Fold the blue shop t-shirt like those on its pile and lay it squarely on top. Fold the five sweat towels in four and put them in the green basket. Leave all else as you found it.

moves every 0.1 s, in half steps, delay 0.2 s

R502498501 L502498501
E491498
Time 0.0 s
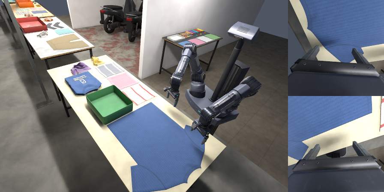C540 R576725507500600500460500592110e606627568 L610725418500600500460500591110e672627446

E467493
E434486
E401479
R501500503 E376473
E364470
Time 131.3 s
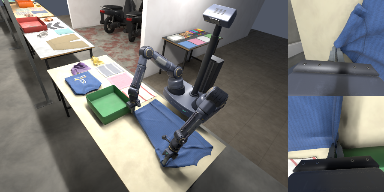C540 R493750494500600500423500437005e513626534 L550746378469591474570540558004e608628414

hold
L500506500508500491500
L499512502516500480500
L500514500520500475500
L499514502520500475500
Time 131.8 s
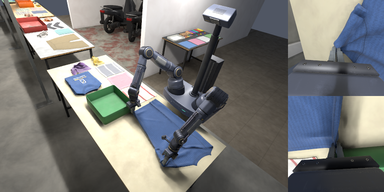C540 R493750494500600500423500437005e513626534 L550747378471593476571537559004e609629412

L497514503520500475500
L499512502520500475500
L499512502519500477500
L500512503519500477500
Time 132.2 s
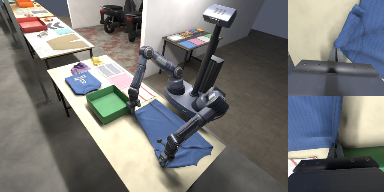C540 R493750494500600500423500437005e513626534 L550750378487598489576517563004e609639406

L500512503520500475500
L497510503519500477500
L500506503510500485500
hold
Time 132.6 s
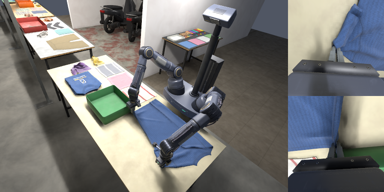C540 R493750494500600500423500437005e513626534 L549753378507600506577491564004e603651405

hold
L502498501500500500500
hold
hold
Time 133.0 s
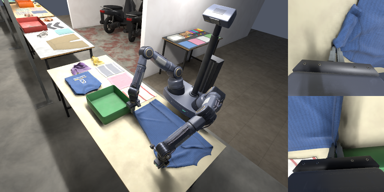C540 R493750494500600500423500437005e513626534 L549754378513599511576483563004e600655405

L502498501500500500536
hold
hold
hold
hold
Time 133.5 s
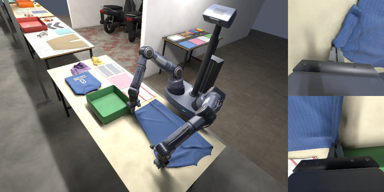C540 R493750494500600500423500437005e513626534 L549754378514598511576483563004e599656405

hold
hold
hold
L495498496499500502500
L491500492497500503500
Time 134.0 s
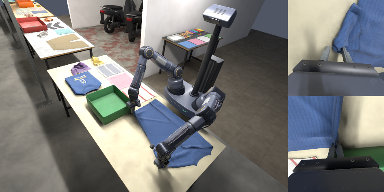C540 R493750494500600500423500437005e513626534 L549754378514598511576483563040e599656405

L486502492497500503503
L485502490497500503500
L482500488496500505500
L482500488495500506500
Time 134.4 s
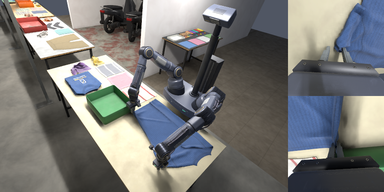C540 R493750494500600500423500437005e513626534 L546754376512599510576485563040e599657406

L480502487495500506500
L477502484495500506500
L477500481495500506500
L477500481494500508500
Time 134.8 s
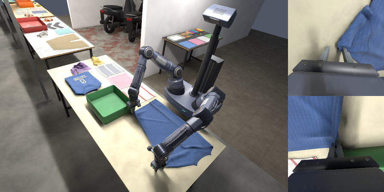C540 R493750494500600500423500437005e513626534 L542755373508599506577490564043e597660406

L478496482494500508500
L480492484494500508500
L483488489495500506500
L486482492496500505500
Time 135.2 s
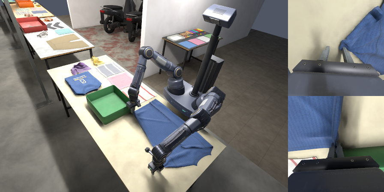C540 R493750494500600500423500437005e513626534 L537755369503600502577496564043e595663407

L491476492497500503500
L497474495
L500474500
L500474500
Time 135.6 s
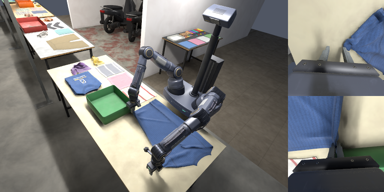C540 R493750494500600500423500437005e513626534 L534751366500600500577500564043e594663408

L500474500
L502476501
hold
L503494503
